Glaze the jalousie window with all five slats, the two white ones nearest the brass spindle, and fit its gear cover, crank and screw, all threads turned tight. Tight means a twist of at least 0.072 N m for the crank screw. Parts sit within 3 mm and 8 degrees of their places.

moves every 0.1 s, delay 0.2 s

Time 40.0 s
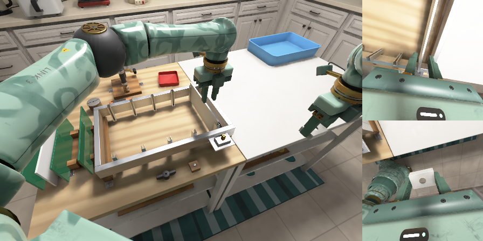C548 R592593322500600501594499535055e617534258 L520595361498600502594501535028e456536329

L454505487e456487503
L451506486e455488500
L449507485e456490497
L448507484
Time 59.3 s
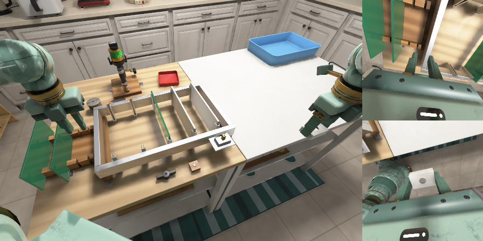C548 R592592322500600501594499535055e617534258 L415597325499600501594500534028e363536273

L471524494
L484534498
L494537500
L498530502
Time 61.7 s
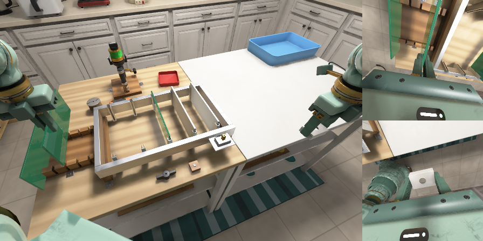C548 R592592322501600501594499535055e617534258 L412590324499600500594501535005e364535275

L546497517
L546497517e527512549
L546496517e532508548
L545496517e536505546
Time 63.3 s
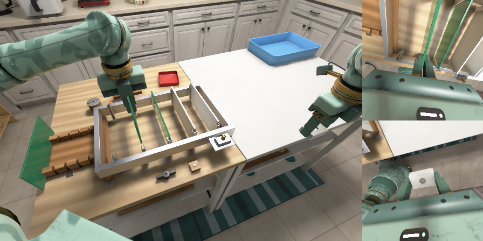C548 R592593322501600501594499535055e617534258 L461590339499600501594501535005e393548315

L500514500
L499517502
L499522502
L499528502501500500500
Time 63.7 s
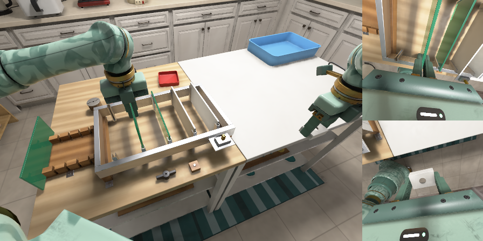C548 R592593322501600501594499535055e617534258 L462595338499600501594501535006e392551315

L499533502
L500530502
L500524502
L499518502
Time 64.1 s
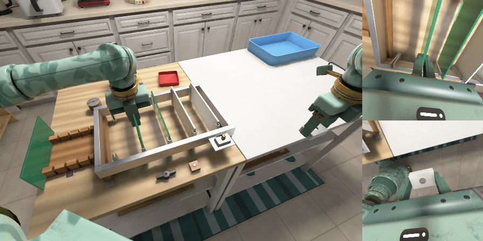C548 R592593322501600501594499535055e617534258 L462608338499600501594500534005e393556313

L499513502
L499507502
L499504502
hold
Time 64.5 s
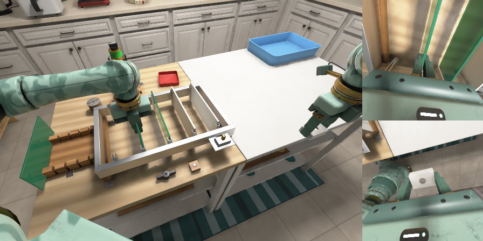C548 R592593322501600501594499535055e617534258 L462613338499600501594500534005e393559313

hold
L499505502500500500522
hold
hold
hold
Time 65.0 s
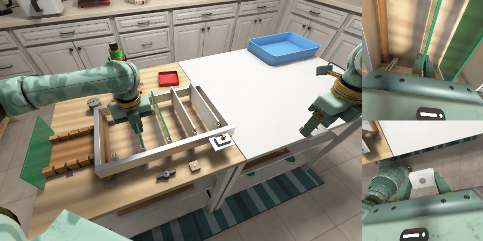C548 R592593322501600501594499535055e617534258 L462614338499600501594500534027e393559313

L500496501
L499486502
L499473502
L498461501499500500500
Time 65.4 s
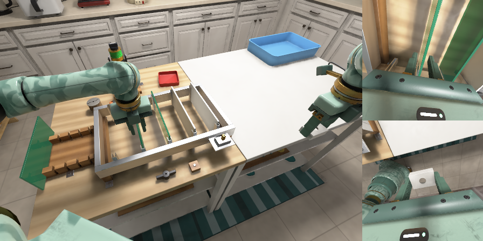C548 R592593322501600501594499535055e617534258 L462610338499600502594500534027e392557313

L492459499
L482466496
L470479493
L458493490
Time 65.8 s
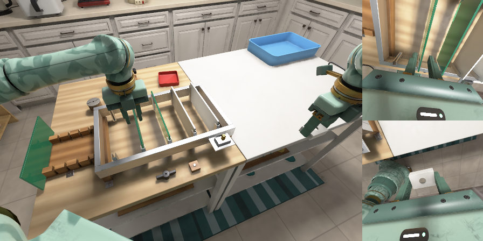C548 R592593322500600501594499535055e617534258 L458593337499600501594500534027e389548312

L452504487
L449508486
L449509487
L448510487
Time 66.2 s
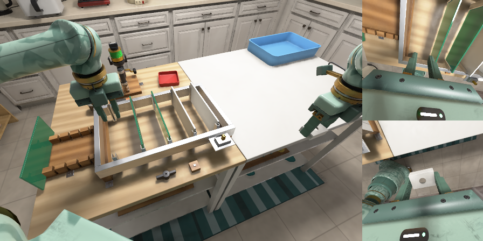C548 R592593322500600501594499535055e617534258 L441591332499600501594500534027e374543297

L448510486
L449509486
L450509486
L449509486
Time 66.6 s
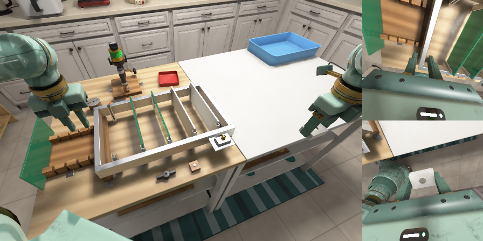C548 R592593322500600501594499535055e617534258 L416595324499600501594500534027e364535275

L449509487
L448509487e498489455
L454511488e500494461
L461516490e501496468
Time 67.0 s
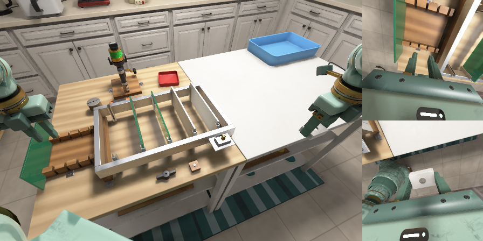C548 R592593322500600501594499535055e617534258 L397597318499600501594500534027e361530257

L473524494e501499479
L486534499e500503490
L494536501e500504497
L498529502
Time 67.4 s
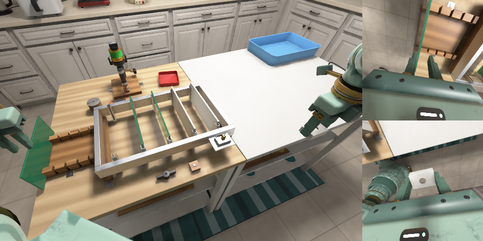C548 R592593322500600501594499535055e617534258 L383607313499600500594500534027e361531252

L499518502
L499509501
hold
hold
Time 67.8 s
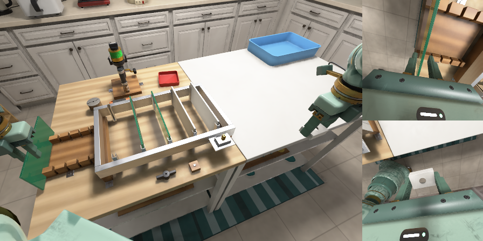C548 R592593322501600501594499535055e617534258 L382616313499600500594501534027e361533254

hold
L499502502499500500473
hold
hold
hold
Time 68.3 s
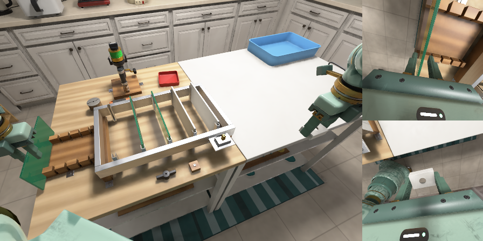C548 R592593322501600501594499535055e617534258 L382615313499600500594501534005e361533254

R495502503 L499497502
R485504505 L499486502
R474506507 L500472502501500499500
R463507508 L501459502e502488474
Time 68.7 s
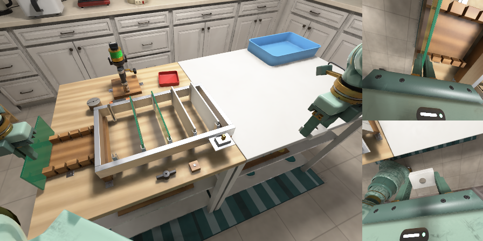C548 R590593322501600501594499535055e616534259 L382614313499600499594501534006e361532254

R457508509 L507454504e503488482
R453510510 L516459508e502487491
R452510511 L528470512
R452509511500500501500 L540482516
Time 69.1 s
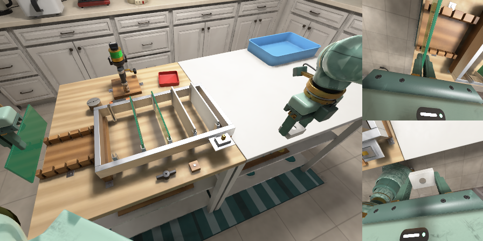C548 R574596325501600501594499535055e608534269 L385596314499600500594501534006e362529251

R452509511 L547491517
R452510511 L549495518
R453509511 L550495518
R456509510 L549496518
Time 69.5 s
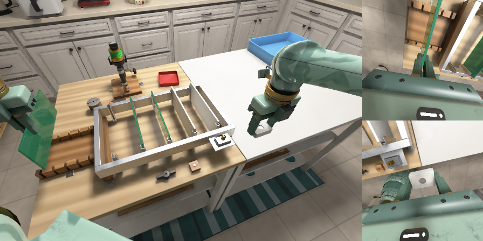C548 R553599328500600501594499535055e595536279 L403588320499600500594501534006e363529266

R464508509 L549496518
R474506507 L549496518
R484504506 L545498517e524527550
L538501514
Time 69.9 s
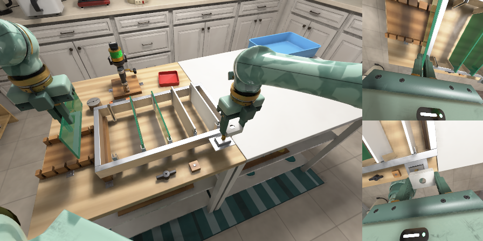C548 R535602331500600501594499535055e583537285 L428586328499600500594501535006e369540287

L527505510
L515513506
R499501502 L505514504
L500509502500500500500
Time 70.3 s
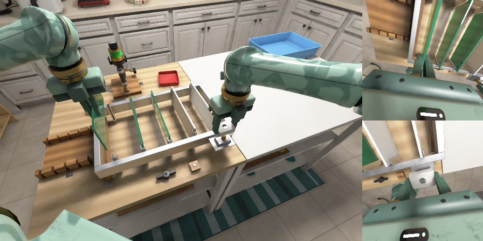C548 R533602332500600501594500535055e582537285 L440586332499600501594501534006e376546299

hold
hold
hold
hold
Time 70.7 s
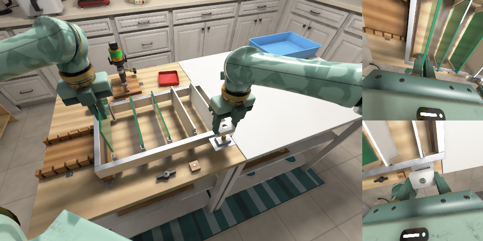C548 R533602332500600501594499535055e582537285 L441589332499600500594501534006e376547299

R499502503
R499503504
R499504505
R499503505
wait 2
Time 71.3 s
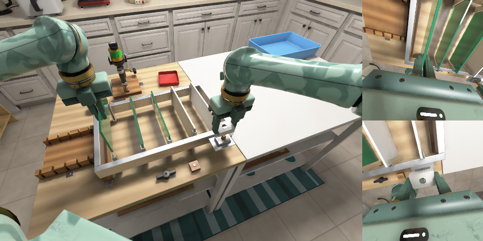C548 R533603333500600501594500535055e581538286 L441589332499600500594501534006e376547299

hold
L500506499
L500510496
L500513497
L499515500
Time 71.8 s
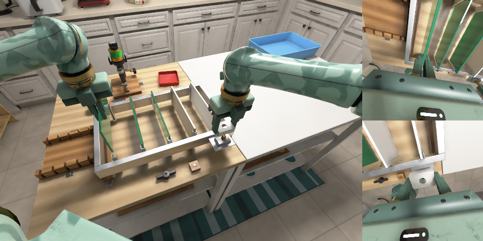C548 R533603333500600501594500535055e581538286 L441590331499600501594501534006e376547299

L499518502
L499522502
L499529502
L499533502
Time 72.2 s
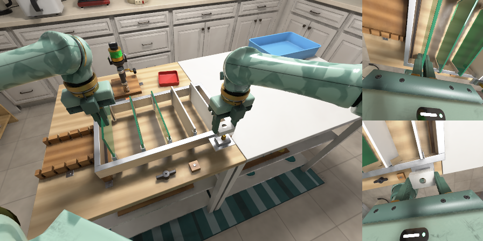C548 R533603333500600501594500535055e581538286 L441598330499600500594501534006e376549298

L498530502
L498523502
L499517502
L499513502
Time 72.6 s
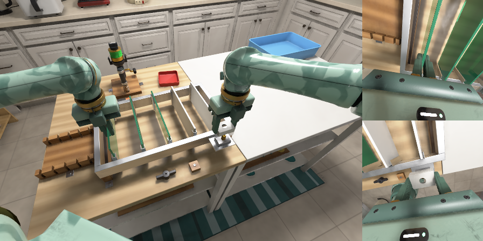C548 R533603333500600501594500535055e581538286 L441609330499600500594501534006e376553298

L498508502
hold
hold
L499505502500500501522
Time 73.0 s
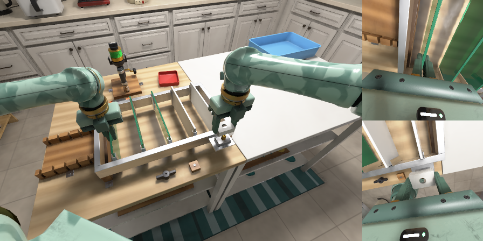C548 R533603333500600501594499535055e581538286 L441613330499600501594500534006e376554298

hold
L499504502500500500500
hold
R500502502 L499501501
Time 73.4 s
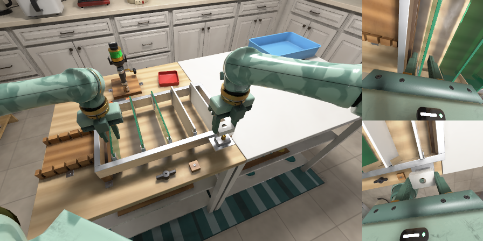C548 R533603333500600501594500535055e581538286 L441613330499600501594501534028e377554298

R501507499 L499491501
R501512497500500501500 L502480500500500500540
R501513497 L510475495500500500540
R501511500 L519476490499500500540
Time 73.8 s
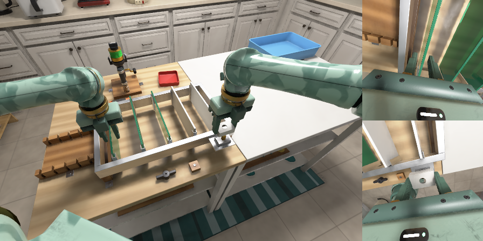C548 R533605332500600501594500535055e583539285 L441610330499600501594501534030e376552298

R500512501500500500500 L531487485499500500521
R499515502 L540501481
R500517503 L545509478
R500516503 L546511477
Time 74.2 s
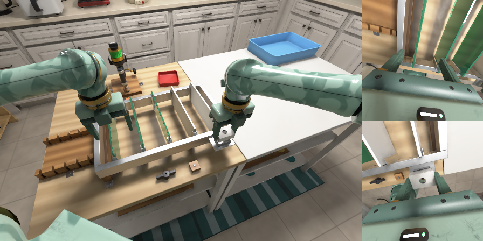C548 R533610330499600501594500535055e584542285 L455601323499600501594501534089e384555306

R499515503 L546511477e554517534
R499514503 L546512477
R499510503 L542513479
L534514484
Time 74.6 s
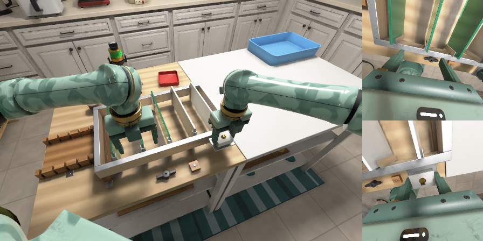C548 R533616330499600501594500535055e583547285 L473605314498600501594501534089e402563318

L521517492
L509519497
L503513500499500498500
Le514504504
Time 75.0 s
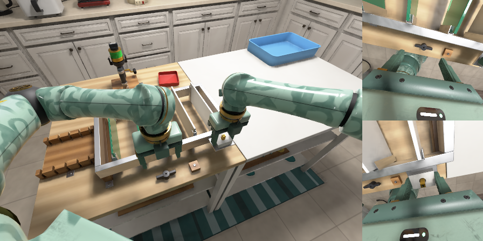C548 R533617331499600502594500535055e583547285 L486612307498600501594501535089e413568321

hold
hold
R500505502500500500519
hold
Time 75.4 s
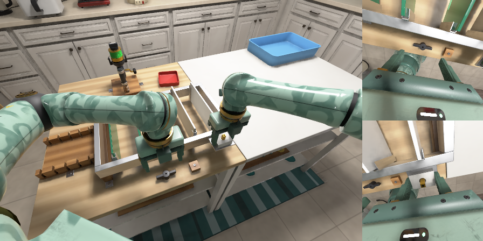C548 R533616331499600501594500535055e583547285 L486613307500600501594500534089e412570320

hold
R499501503
R499499503 L499504502
R500491503 L499511502
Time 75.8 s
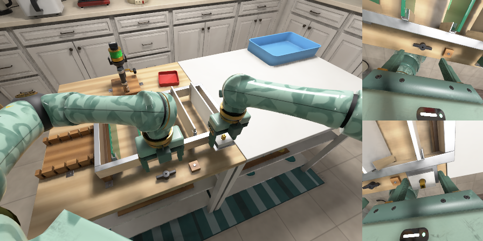C548 R533617330499600502594500535074e583547285 L486613307500600501594500535089e412569320

R501482504 L499519502
R507473506 L500528502
R515468509500500500460 L500535502499499500500
R526474513500500500460 L500534502e511522491
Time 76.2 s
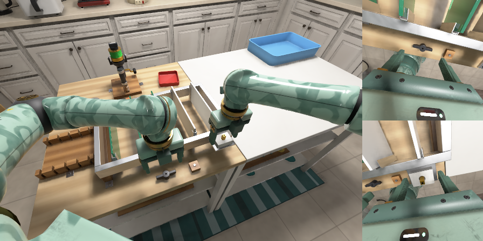C548 R534611331499600502594500535074e585542284 L486618307500600501594500535089e412574318

R536482517499500499460 L500530502
R542489519499500499479 L499524502
R541494518 L499517502
R526498512 L499510502
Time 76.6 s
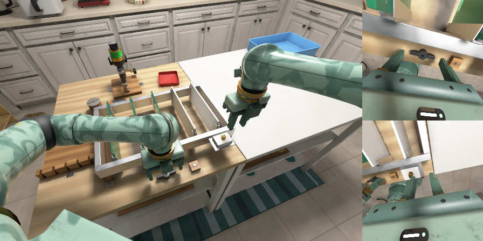C548 R547600336499600502594500535021e590537282 L486631307499600500594501535089e411582313

R509501506 L499505501
hold
hold
hold
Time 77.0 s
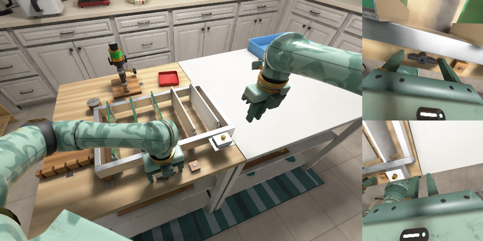C548 R556599339499600502594500535020e592538281 L486634307499600500594500535089e411583312

hold
L499503502500500500460
L499503502500500500460
L499502501500500500460
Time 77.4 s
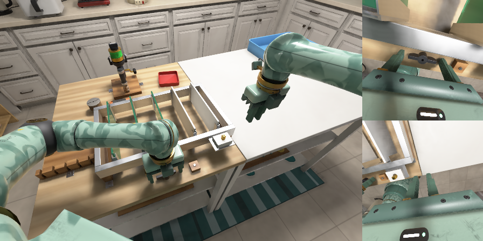C548 R556599339500600502594500535020e592538281 L486634307499600500594500535069e411583312

L499502501500500500490
R510500507499500500500 L500496502499500500490
R528497514 L500486502499500500490
R542495519 L505474505
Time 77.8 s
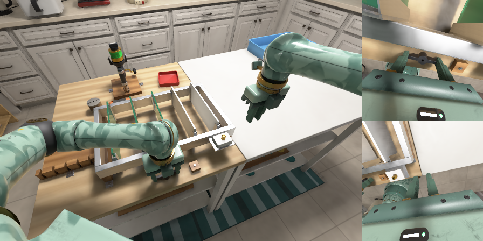C548 R560598340500600501594500535020e592538281 L486632307499600500594501535067e412582312

R546495519 L513465509
R544495519 L524465514
R542496520499500499500 L535472520e551481524
R535497518 L541480524
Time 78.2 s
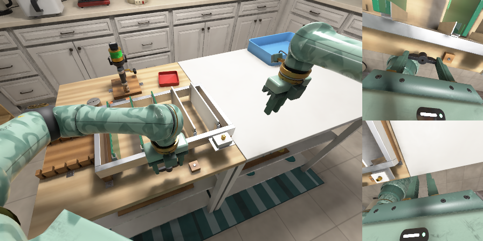C548 R577595347499600501594501535020e593538280 L492619310499600500594501535067e418574320

R525498514 L544484525
R515499510 L545485525
L545485525e557484506
L544485525501501499500e557485502
